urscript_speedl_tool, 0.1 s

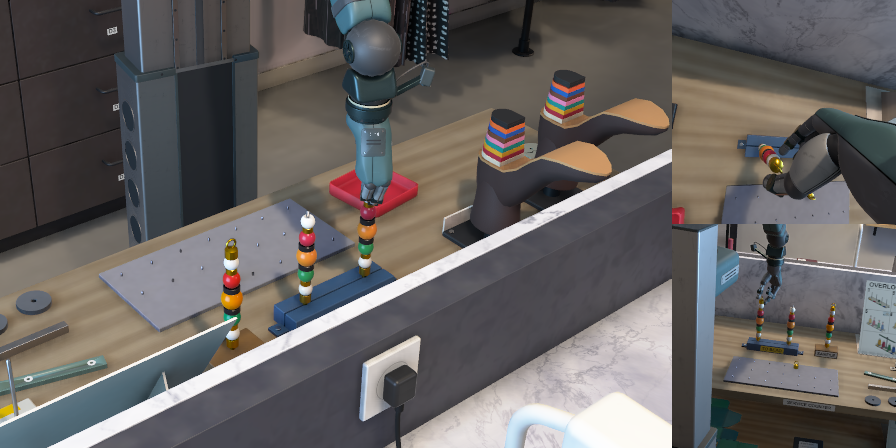R 86 851 1441, -4 80 60, 5 61 -79, 19, tips 15 23 125, 15 71 126, 6 43 74. Base. Camera 1048, 2 54 84, 100 -4 0

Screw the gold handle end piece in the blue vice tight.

speedl(in_tool([0.010, -0.001, 0.001, 0.00, -1.26, -1.66]), a=5)
rq_move(203)
set_thumb([0.000, 0.000, 0.000])
set_index([0.000, 0.000, 0.000])
set_middle([0.000, 0.000, 0.000])
set_base([0.000, 0.000, 0.00])
